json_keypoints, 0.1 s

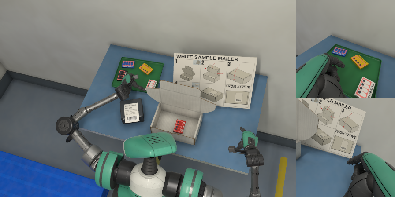R 433 -370 112, 25 33 -91, 97 -5 25, 72, tips 15 -12 123, 15 106 124, 6 44 74, -10 40 66, -21 39 60. L 642 214 107, 44 -42 -79, -69 -72 0, 63, tips 15 6 124, 15 -100 125, 6 -43 74, -10 -40 66, -22 -40 59. Base. Camera -325 -298 1716, 47 23 -85, 29 -95 -10
{"right": {"points": [403.2, -409.2, 221.1, 389.1, -367.3, 100.4, 477.9, -371.7, 123.5], "thumb": [15.1, -12.3, 123.0], "index": [15.4, 105.5, 123.8], "middle": [6.0, 43.5, 74.3], "ring": [-10.1, 40.2, 66.5], "little": [-21.0, 39.1, 59.9]}, "left": {"points": [589.5, 264.3, 202.4, 613.7, 183.6, 107.4, 670.7, 243.7, 107.0], "thumb": [14.9, 6.2, 124.3], "index": [15.3, -99.7, 125.3], "middle": [6.3, -43.5, 74.2], "ring": [-9.8, -40.3, 66.5], "little": [-21.6, -39.5, 59.2]}, "base": [0.0, 0.0, 0.000]}

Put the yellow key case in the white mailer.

{"right": {"points": [403.4, -409.1, 220.9, 389.4, -367.3, 100.3, 477.9, -371.6, 123.2], "thumb": [14.9, -12.0, 123.1], "index": [15.6, 105.6, 124.2], "middle": [6.0, 43.5, 74.2], "ring": [-10.1, 40.4, 66.3], "little": [-20.6, 38.4, 60.1]}, "left": {"points": [636.8, 270.7, 185.0, 674.4, 190.8, 93.7, 724.3, 257.0, 94.0], "thumb": [15.0, 6.3, 124.3], "index": [15.3, -99.9, 125.3], "middle": [6.3, -43.5, 74.3], "ring": [-9.9, -39.6, 66.0], "little": [-21.1, -39.4, 58.7]}, "base": [0.1, 0.3, 0.000]}
